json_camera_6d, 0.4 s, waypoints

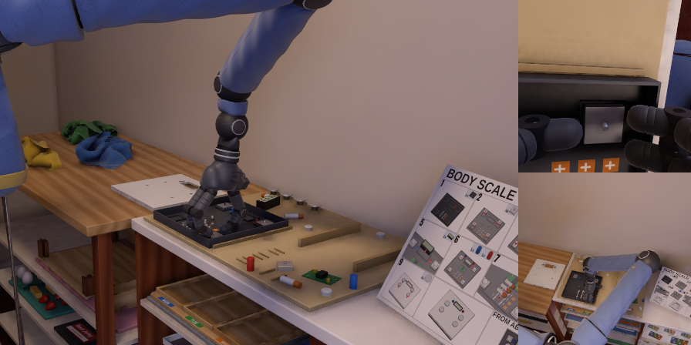R -108 146 1619, -17 97 15, -77 -4 -64, 33, tips 0 -29 159, 15 27 160, -15 27 160. Base. Camera 588, 2 -97 -26
{"arm": {"position": [-0.108, 0.146, 1.619], "rotation": [0.617, 0.221, -0.755, -0.768, -0.040, -0.639], "gripper": 0.033, "thumb": [0.000, -0.029, 0.159], "index": [0.015, 0.027, 0.160], "middle": [-0.015, 0.027, 0.160]}, "base": [0.000, 0.000, 0.000]}

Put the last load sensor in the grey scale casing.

{"arm": {"position": [-0.084, 0.117, 1.587], "rotation": [0.719, 0.217, -0.660, -0.679, 0.017, -0.734], "gripper": 0.038, "thumb": [0.000, -0.031, 0.159], "index": [0.015, 0.030, 0.160], "middle": [-0.015, 0.030, 0.161]}, "base": [0.000, 0.000, 0.000]}
